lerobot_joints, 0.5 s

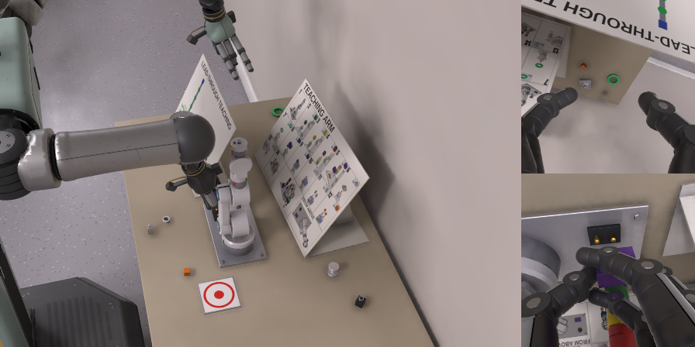R joints 94 8 -126 100 -51 -23 91, 526 -10 77, 35 6 -93, 1 100 7, 31, tips 0 -17 144, 23 -17 137, 0 32 147, -23 -15 138. L joints 123 38 -127 90 -68 14 65, 635 301 317, 21 5 -98, -26 97 0, 59, tips 0 39 145, 23 -98 133, 0 -37 146, -23 -103 129. Torso joints 700. Base. Camera 255 -1233 1432, 22 67 -71, 96 -28 3
{"right_j1.pos": 93.9, "right_j2.pos": 7.7, "right_j3.pos": -126.2, "right_j4.pos": 99.9, "right_j5.pos": -50.8, "right_j6.pos": -22.8, "right_j7.pos": 91.0, "right_grip.pos": 25, "right_thumb_x.pos": 0.0, "right_thumb_y.pos": -17.0, "right_thumb_z.pos": 144.1, "right_index_x.pos": 23.0, "right_index_y.pos": -17.3, "right_index_z.pos": 136.9, "right_middle_x.pos": 0.0, "right_middle_y.pos": 31.7, "right_middle_z.pos": 147.4, "right_ring_x.pos": -23.0, "right_ring_y.pos": -14.6, "right_ring_z.pos": 137.7, "left_j1.pos": 122.5, "left_j2.pos": 37.7, "left_j3.pos": -127.3, "left_j4.pos": 90.0, "left_j5.pos": -67.9, "left_j6.pos": 14.0, "left_j7.pos": 64.7, "left_grip.pos": 46, "left_thumb_x.pos": 0.0, "left_thumb_y.pos": 38.9, "left_thumb_z.pos": 145.0, "left_index_x.pos": 23.0, "left_index_y.pos": -98.3, "left_index_z.pos": 132.9, "left_middle_x.pos": 0.0, "left_middle_y.pos": -37.3, "left_middle_z.pos": 146.4, "left_ring_x.pos": -23.0, "left_ring_y.pos": -102.5, "left_ring_z.pos": 128.9, "t1.pos": 699.5, "forward.pos": 0.0, "left.pos": 0.0, "turn_left.pos": 0.0}

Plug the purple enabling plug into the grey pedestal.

{"right_j1.pos": 89.4, "right_j2.pos": 7.8, "right_j3.pos": -126.5, "right_j4.pos": 96.2, "right_j5.pos": -49.1, "right_j6.pos": -24.9, "right_j7.pos": 87.9, "right_grip.pos": 13, "right_thumb_x.pos": 0.0, "right_thumb_y.pos": 7.2, "right_thumb_z.pos": 132.9, "right_index_x.pos": 23.0, "right_index_y.pos": -17.1, "right_index_z.pos": 136.8, "right_middle_x.pos": 0.0, "right_middle_y.pos": -8.0, "right_middle_z.pos": 130.5, "right_ring_x.pos": -23.0, "right_ring_y.pos": -13.8, "right_ring_z.pos": 137.7, "left_j1.pos": 122.4, "left_j2.pos": 37.6, "left_j3.pos": -127.3, "left_j4.pos": 90.0, "left_j5.pos": -67.8, "left_j6.pos": 14.0, "left_j7.pos": 64.7, "left_grip.pos": 47, "left_thumb_x.pos": 0.0, "left_thumb_y.pos": 39.3, "left_thumb_z.pos": 145.1, "left_index_x.pos": 23.0, "left_index_y.pos": -102.5, "left_index_z.pos": 128.9, "left_middle_x.pos": 0.0, "left_middle_y.pos": -37.6, "left_middle_z.pos": 146.4, "left_ring_x.pos": -23.0, "left_ring_y.pos": -101.8, "left_ring_z.pos": 129.5, "t1.pos": 699.8, "forward.pos": 0.1, "left.pos": 0.0, "turn_left.pos": 0.0}
